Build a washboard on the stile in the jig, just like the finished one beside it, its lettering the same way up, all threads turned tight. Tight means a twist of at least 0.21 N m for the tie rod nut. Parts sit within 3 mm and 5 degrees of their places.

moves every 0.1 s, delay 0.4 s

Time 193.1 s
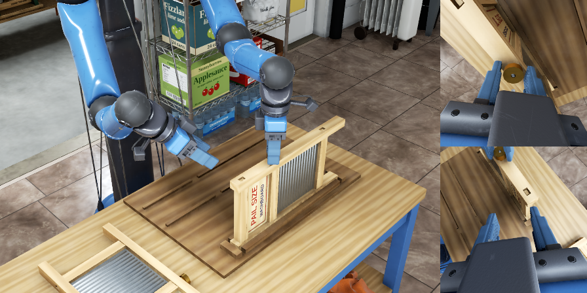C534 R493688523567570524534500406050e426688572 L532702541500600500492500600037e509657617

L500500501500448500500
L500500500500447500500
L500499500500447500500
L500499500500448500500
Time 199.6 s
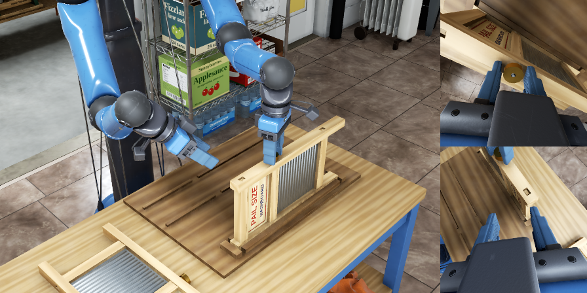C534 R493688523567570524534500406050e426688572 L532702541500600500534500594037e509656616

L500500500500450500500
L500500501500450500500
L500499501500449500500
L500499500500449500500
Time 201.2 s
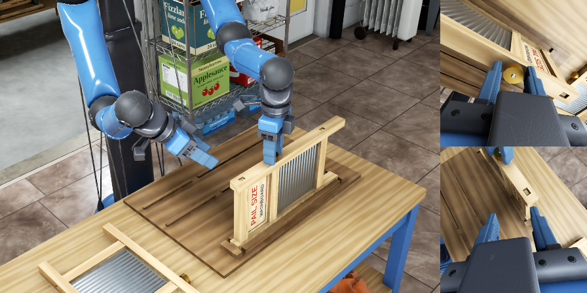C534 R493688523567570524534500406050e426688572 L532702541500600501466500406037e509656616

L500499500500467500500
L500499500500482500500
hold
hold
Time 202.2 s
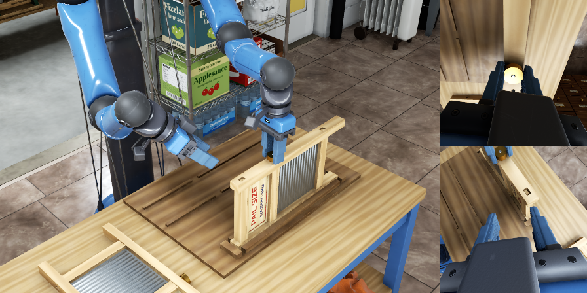C534 R493688523567570524534500406050e426688572 L532702541500600500560501420029e509656616

L500499500500552500500
L500499500500552500500
L500499500500553500500
L500499501500553500500
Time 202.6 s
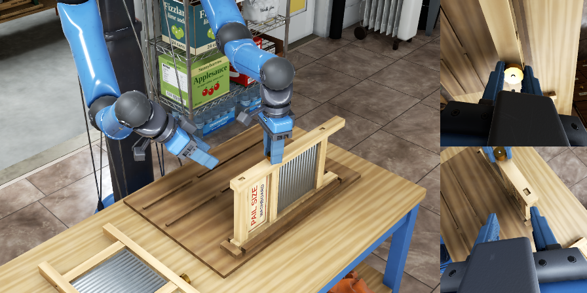C534 R493689523567570524534500406050e426688572 L532702541500600500525500403029e509656616

L500499501500552500500
L500499501500552500500
L500499501500553501500
L500499501500553501500
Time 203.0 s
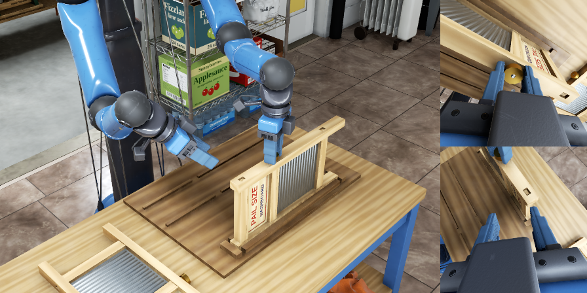C534 R493688523567570524534500406050e426688572 L532702541500600501447501415029e509656616

L500499501500552500500
L500499501500552500500
L500499500500553500500
L500499500500553500500
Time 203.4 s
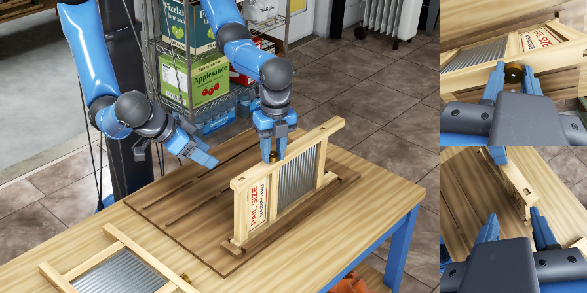C534 R493689523567570524534500406050e426688572 L531703541500600500402500480029e509656616

L500499501500553500500
L500499501500553500500
L500499500500553500500
L500499500500551501500
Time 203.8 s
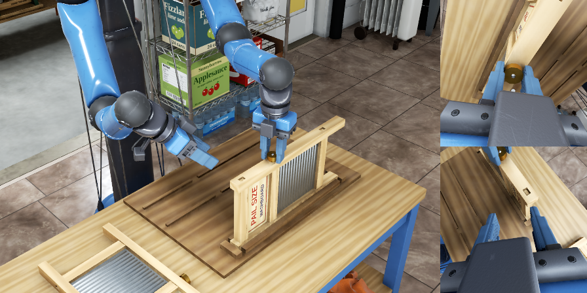C534 R493689523567570524534500406050e426688572 L531703541500600500418500557029e509656616

L500499500500544501500
L500499501500534500500
L499499501500520500500
L499499501500508500500
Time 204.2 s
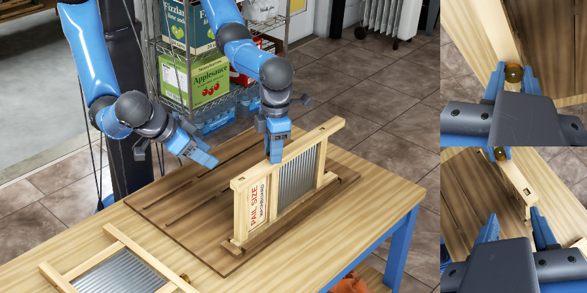C534 R493689523567570524534500406050e426688572 L532702541500600500484500599027e509657617

hold
hold
hold
L500499500500510500500
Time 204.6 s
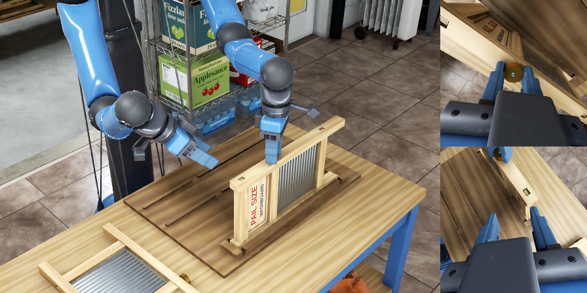C534 R493689523567570524534500406050e426688572 L532702541500600500533500594029e509656616

L500499500500519500500
L500499500500522500500
L500499501500521500500
L499500501500513500500
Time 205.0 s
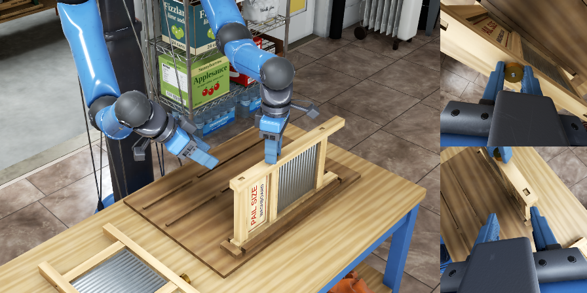C534 R493689523567570524534500406050e426688572 L532702541500600500536500593029e509657617

hold
L500500500500501500500
L500500500
L500500501500502500500
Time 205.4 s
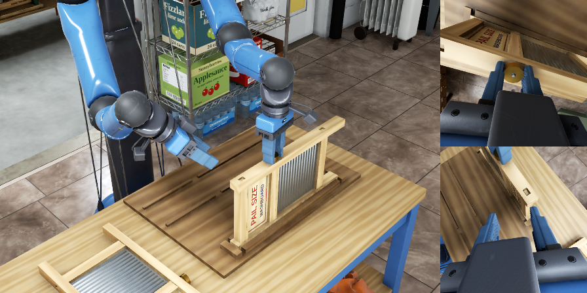C534 R493689523567570524534500406050e426688572 L532702541500600500562500578029e509656616

L500500501500509500500
L500500501500517500500
L500500500500520500500
L500500500500519500500
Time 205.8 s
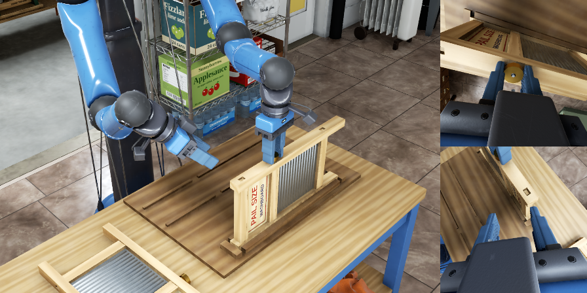C534 R493688523567570524534500406050e426688572 L532702541500600500564500577029e509656616

L500499500500512500500
hold
hold
L500499501500501500518
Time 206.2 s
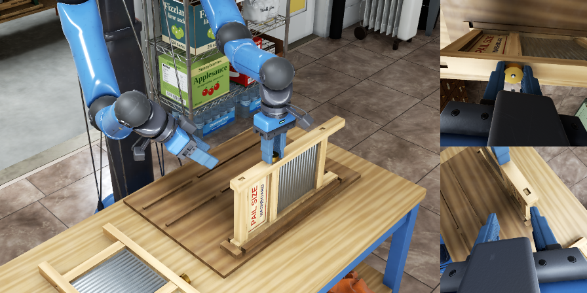C534 R493688523567570524534500406050e426688572 L532702541500600500580500560028e509656616

hold
hold
hold
L500500500
hold
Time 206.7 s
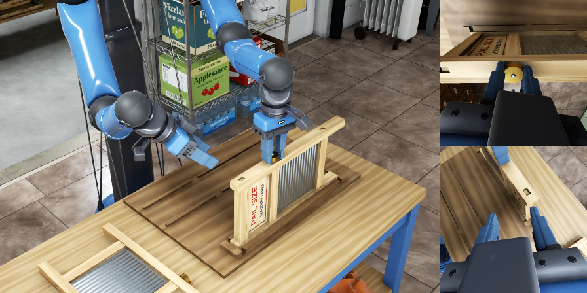C534 R493689523567570524534500406050e426688572 L532702541500600500584500554028e509656616

hold
hold
L500495500
L500491500499500500500
L502485499498500498500
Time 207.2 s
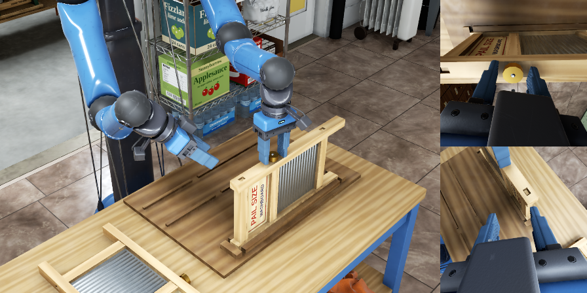C534 R493688523567570524534500406050e426688572 L532702541500600500584500554046e509656616

L504481497496500496500
L507481493493500494500
L509483490491500492500
L511485488490500490500
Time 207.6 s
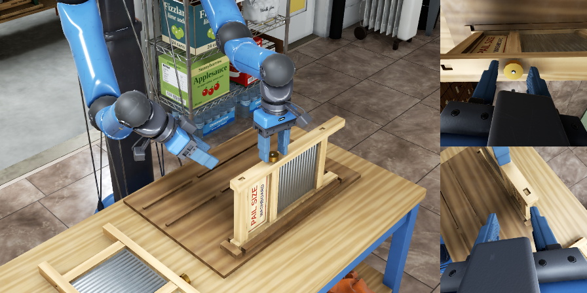C534 R493688523567570524534500406050e426688572 L532700541500600499584500554046e509656616

L512487488490500489500
L511488489490500490500
L509489491491500491500
L506493494494500493500
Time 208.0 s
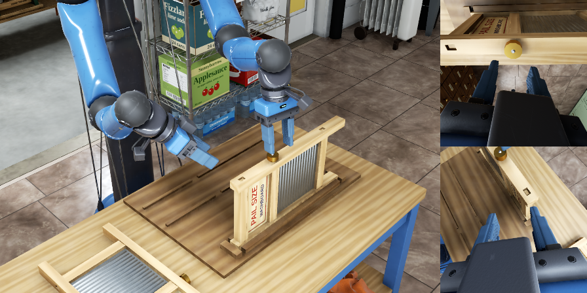C534 R493688523567570524534500406050e426688572 L535691537511599488584497554046e508658617

L504496496496500496500
L502498498
hold
hold
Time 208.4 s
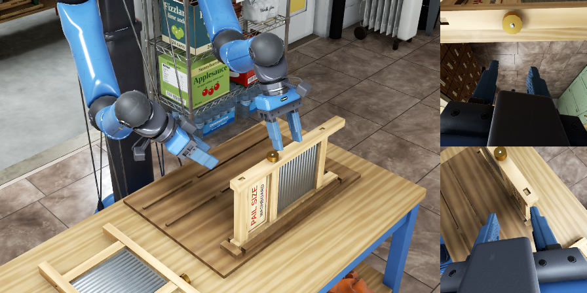C534 R493688523567570524534500406050e426688572 L540687533525593474583493555046e506663619

hold
hold
hold
hold
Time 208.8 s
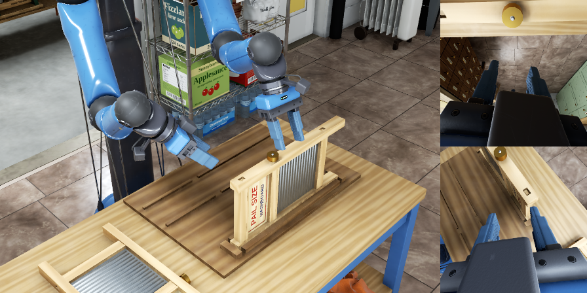C534 R493688523567570524534500406050e426688572 L541686532527592472583492555046e506664619

hold
hold
hold
hold
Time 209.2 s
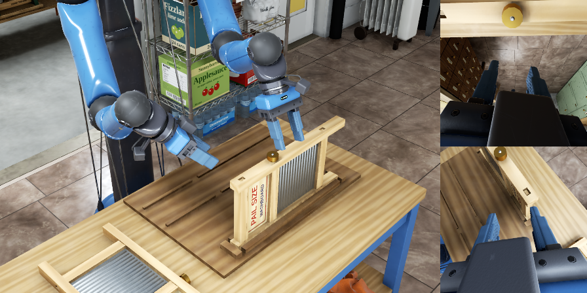C534 R493688523567570524534500406050e426688572 L541686532527592472583492555046e506664619

hold
hold
hold
hold
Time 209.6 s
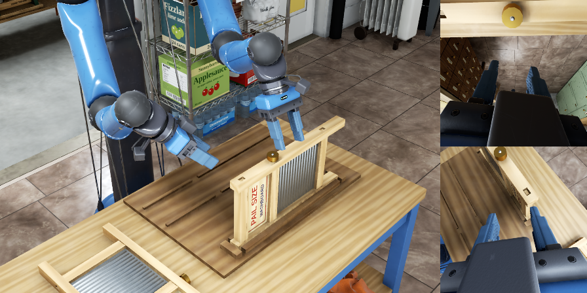C534 R493688523567570524534500406050e426688572 L541686532527592472583492555046e506664619

done
